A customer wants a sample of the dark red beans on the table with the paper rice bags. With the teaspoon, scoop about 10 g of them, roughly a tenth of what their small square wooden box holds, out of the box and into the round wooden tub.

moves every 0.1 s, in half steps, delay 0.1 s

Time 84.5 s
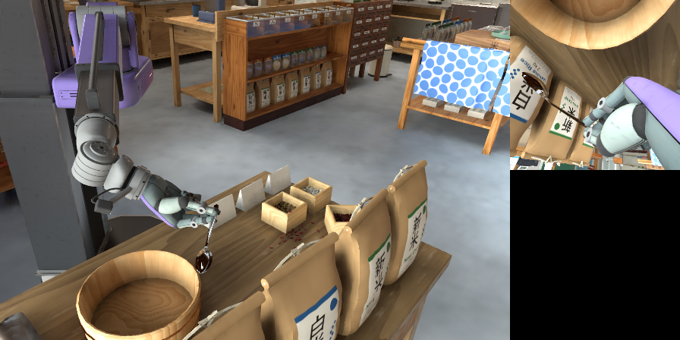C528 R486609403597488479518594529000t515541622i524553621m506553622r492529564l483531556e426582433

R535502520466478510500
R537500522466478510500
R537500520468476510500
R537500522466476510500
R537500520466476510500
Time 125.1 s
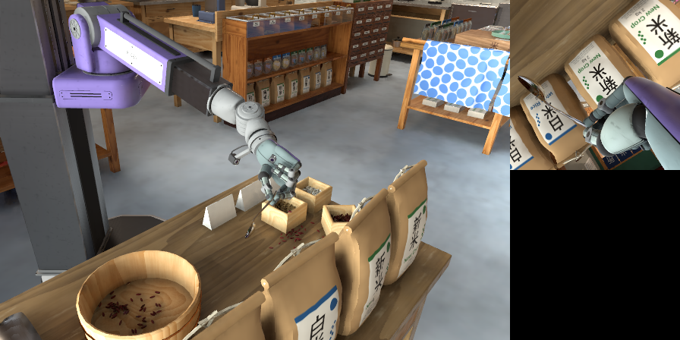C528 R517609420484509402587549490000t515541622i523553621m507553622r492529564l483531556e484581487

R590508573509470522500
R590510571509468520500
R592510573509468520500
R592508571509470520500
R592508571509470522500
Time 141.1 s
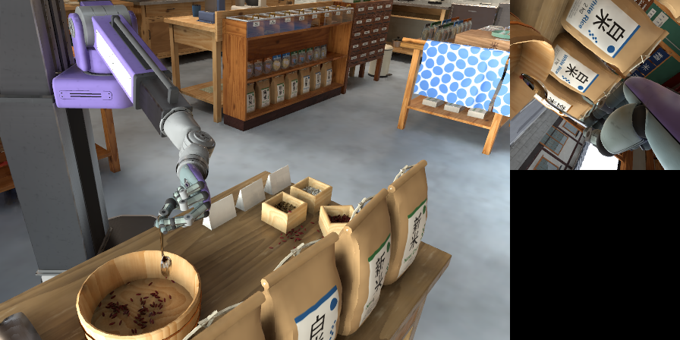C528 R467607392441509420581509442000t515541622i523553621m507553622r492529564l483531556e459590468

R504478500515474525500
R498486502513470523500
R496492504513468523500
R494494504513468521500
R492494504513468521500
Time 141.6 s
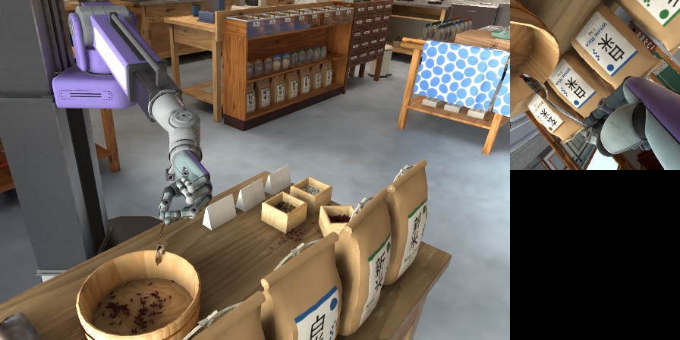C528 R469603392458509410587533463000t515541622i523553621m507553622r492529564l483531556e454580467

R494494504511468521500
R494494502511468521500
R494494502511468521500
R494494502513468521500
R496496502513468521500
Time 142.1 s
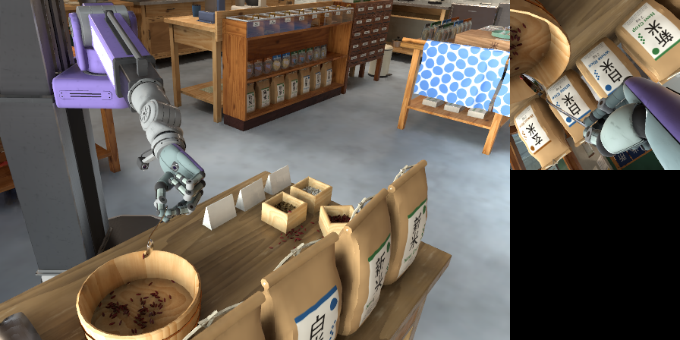C528 R468602392479512403586549488000t515541622i523553621m507553622r492529564l483531556e444574465

R498494502513466521500
R498492502513466521500
R496492502513466521500
R496494502513466521500
R496494502511466521500
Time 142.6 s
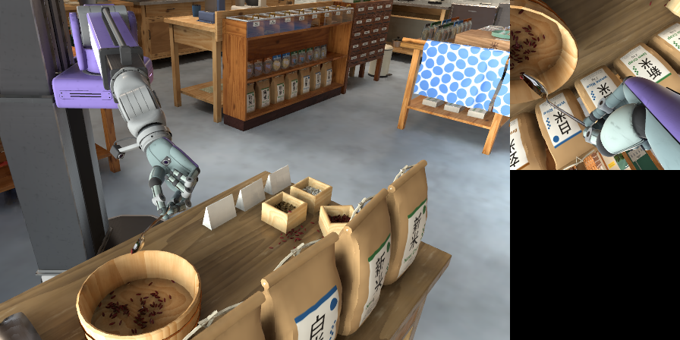C528 R468601392505522403574565519000t515541622i523553621m507553622r492529564l483531556e438567459

R496492502511468521500
R496492500511470521500
R496494500511472519500
R498496500509478514500
R498498500507486510500
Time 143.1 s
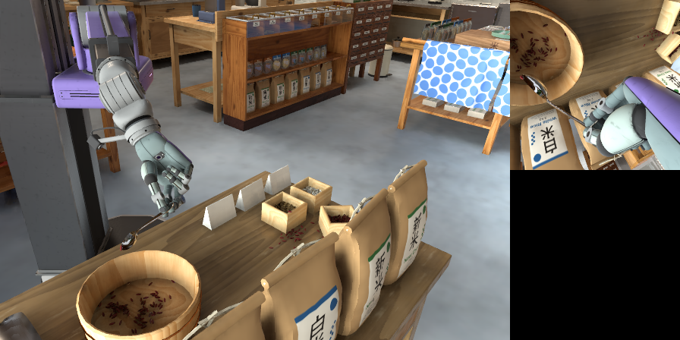C528 R468600393525533409554573542000t515541622i523553621m507553622r492529564l483531556e434560451

hold
hold
hold
R500498502500500500500
hold
hold
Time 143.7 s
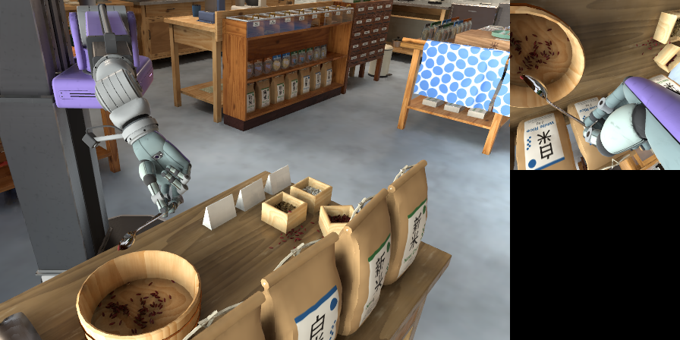C528 R467600393528536411550574546000t515541622i523553621m507553622r492529564l483531556e434558448

R508500506
R519500513
R540504528500498502500
R560506543498496502500
R579510554
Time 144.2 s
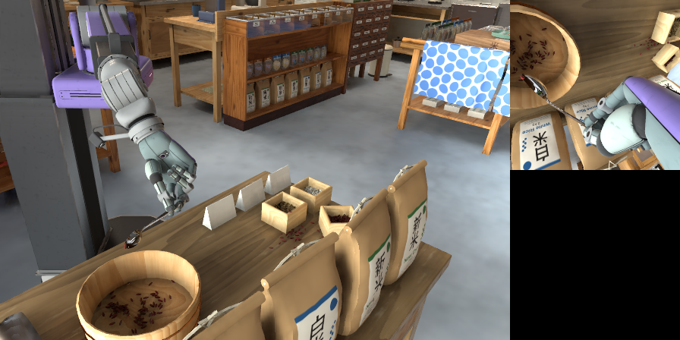C528 R470600394528536411550574546000t515541622i523553621m507553622r492529564l483531556e437558450

R589512561500496500500
R594512565500496500500
R594512567500494500500
R596512567498494500500
R596512565498494502500
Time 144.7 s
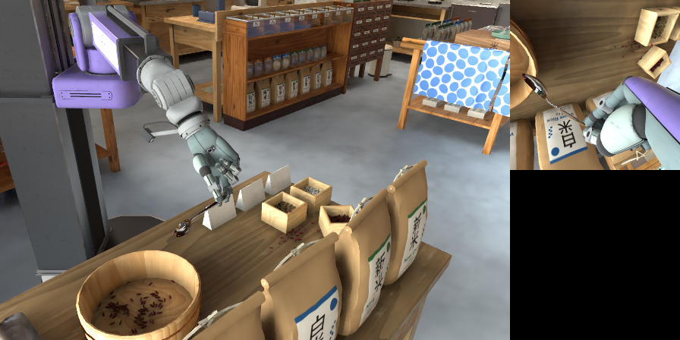C528 R490603408530536412548575547000t515541622i523553621m507553622r492529564l483531556e453561462

R596512565
R594512565500496500500
R596512567500494500500
R594512565500494500500
R594512565500494500500
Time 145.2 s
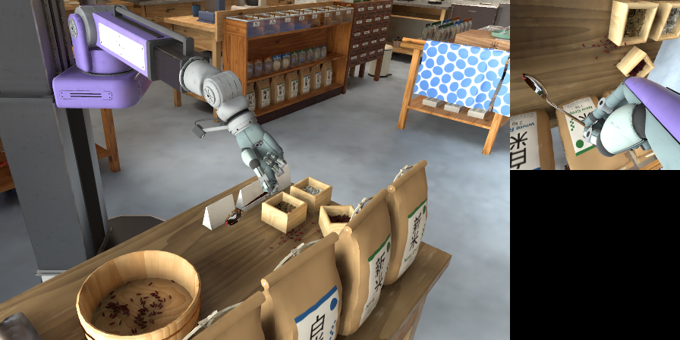C528 R516607425533535412545576547000t515541622i523553621m507553622r492529564l483531556e472564474

R594512565500494500500
R592512563498494502500
R594512565
R594510565500496500500
R596510565500494500500
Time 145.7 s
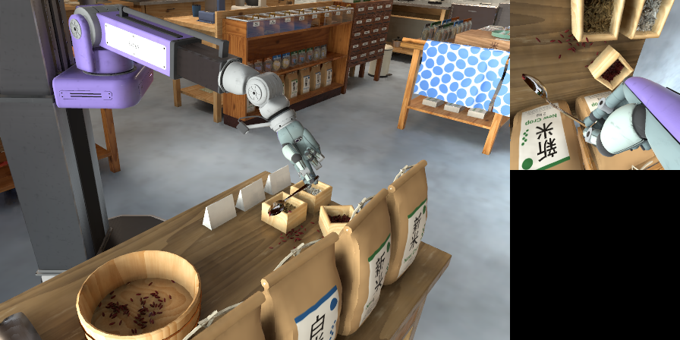C528 R539610441536535413542577548000t515541622i523553621m507553622r492529564l483531556e492566486

R594512565500494500500
R594512565498494500500
R592512565500494500500
R592512565500494502500
R587510561
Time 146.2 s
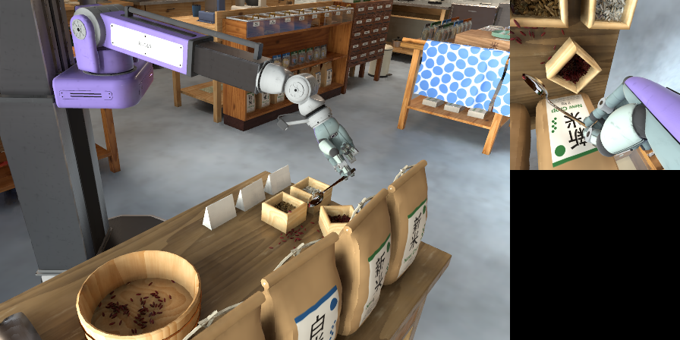C528 R562613456539534415540577549000t515541622i523553621m507553622r492529564l483531556e512569498

R585510557498496500500
R567508544
R544506532500496500500
R521500517
hold
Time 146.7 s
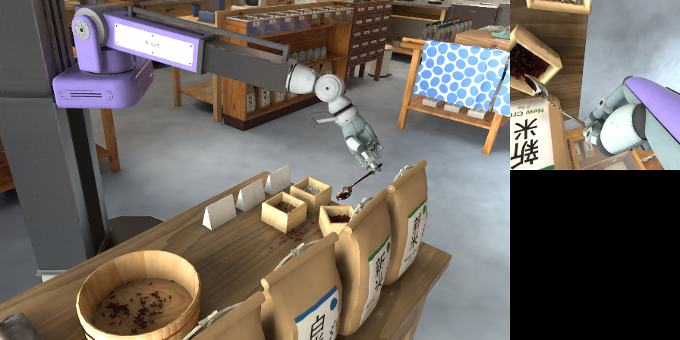C528 R580616468541534415538578550000t515541622i523553621m507553622r492529564l483531556e529572507

hold
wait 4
R498498498
hold
hold
hold
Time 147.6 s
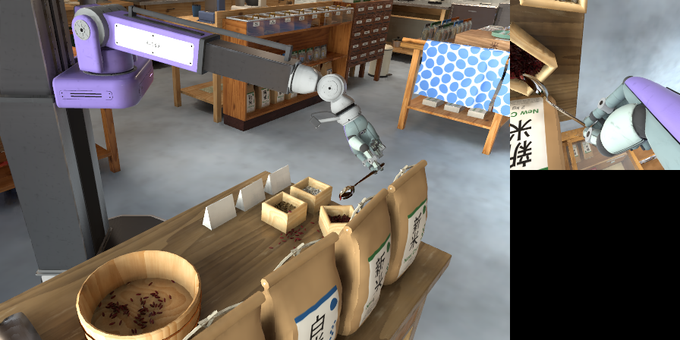C528 R581616469542534416537578550000t515541622i523553621m507553622r492529564l483531556e530572507

R496496498500502496500
R494496498500504492500
R492494494497508484500
R490494493497514476500
R485494489496518470500
R483494489496518468500
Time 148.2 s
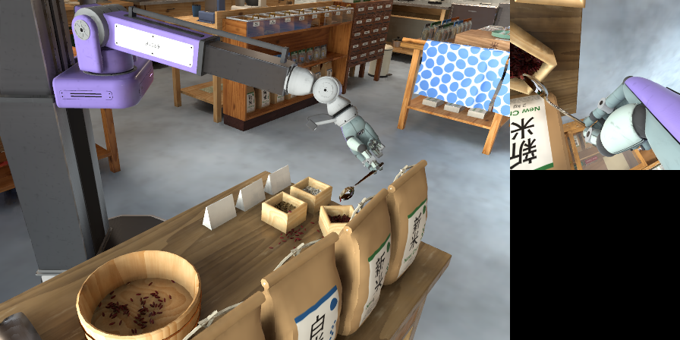C528 R580615468540530413547574547000t515541622i523553621m507553622r492529564l483531556e527574508

R485494489496518468500
R485492489494518468500
R485492489494518466500
R483494489496518466500
R485498489496518466500
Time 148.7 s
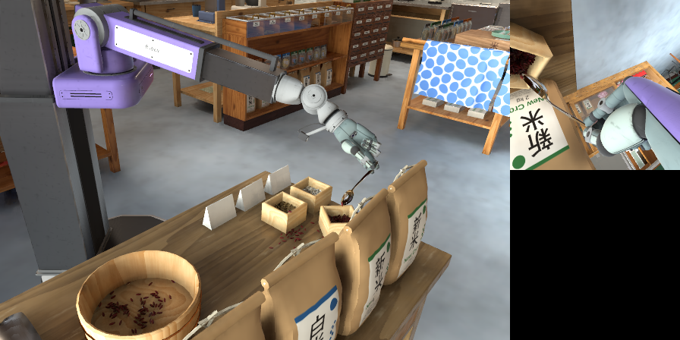C528 R577614465533518407570562537000t515541622i523553621m507553622r492529564l483531556e520580511

R487504491496518468500
R490520495499512474500
R492532496499506482500
R492540496501502490500
R492540498500500494500
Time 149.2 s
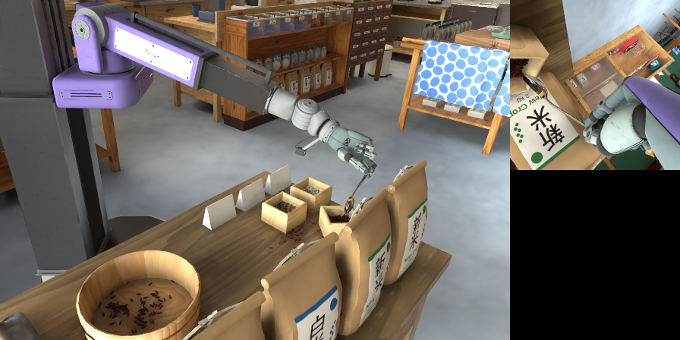C528 R574616463525509404587542526000t515541622i523553621m507553622r492529564l483531556e516590513

R492534498500500500500
R492528498498500506500
R496524498495502516500
R502520500493500526500
R508518502492500532500
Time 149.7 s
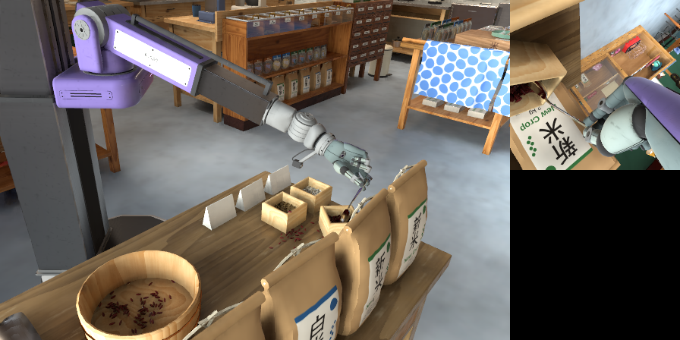C528 R572625462524508403586544525000t515541622i523553621m507553622r492529564l483531556e516597513

R510518503492500536500
R510520505490500537500
R512520505492500536500
R510520503492500536500
R510520503490500537500
